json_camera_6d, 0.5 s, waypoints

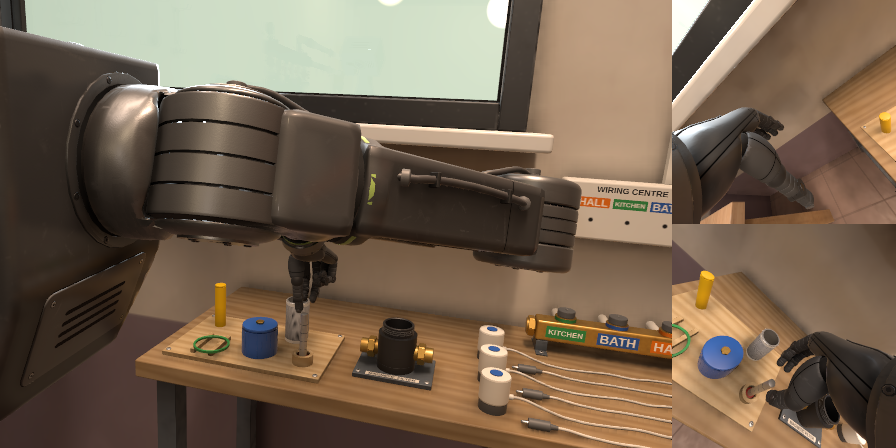R -50 119 793, -5 98 20, 26 -18 95, 34, tips 12 16 105, 20 63 105, 5 63 105, -9 34 55, -18 33 50. L -377 -72 878, -5 98 20, -15 19 -97, 81, tips 13 10 103, 18 -89 104, 3 -90 105, -11 -90 102, -24 -88 86. Base. Camera 387, 5 -98 -20
{"right": {"position": [-0.050, 0.119, 0.793], "rotation": [-0.965, -0.103, 0.242, 0.258, -0.184, 0.949], "gripper": 0.034, "thumb": [0.012, 0.016, 0.105], "index": [0.020, 0.063, 0.105], "middle": [0.005, 0.063, 0.105], "ring": [-0.009, 0.034, 0.055], "little": [-0.018, 0.033, 0.050]}, "left": {"position": [-0.377, -0.072, 0.878], "rotation": [0.987, 0.083, -0.140, -0.154, 0.190, -0.970], "gripper": 0.081, "thumb": [0.013, 0.010, 0.103], "index": [0.018, -0.089, 0.104], "middle": [0.003, -0.090, 0.105], "ring": [-0.011, -0.090, 0.102], "little": [-0.024, -0.088, 0.086]}, "base": [0.000, 0.000, 0.000]}

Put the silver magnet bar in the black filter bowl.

{"right": {"position": [-0.052, 0.149, 0.800], "rotation": [-0.967, -0.101, 0.234, 0.249, -0.183, 0.951], "gripper": 0.015, "thumb": [0.012, 0.025, 0.105], "index": [0.020, 0.053, 0.105], "middle": [0.005, 0.053, 0.105], "ring": [-0.009, 0.034, 0.056], "little": [-0.018, 0.033, 0.050]}, "left": {"position": [-0.377, -0.072, 0.878], "rotation": [0.987, 0.084, -0.140, -0.154, 0.190, -0.970], "gripper": 0.081, "thumb": [0.013, 0.010, 0.103], "index": [0.018, -0.089, 0.104], "middle": [0.003, -0.090, 0.105], "ring": [-0.011, -0.090, 0.102], "little": [-0.024, -0.088, 0.086]}, "base": [0.000, 0.000, 0.000]}
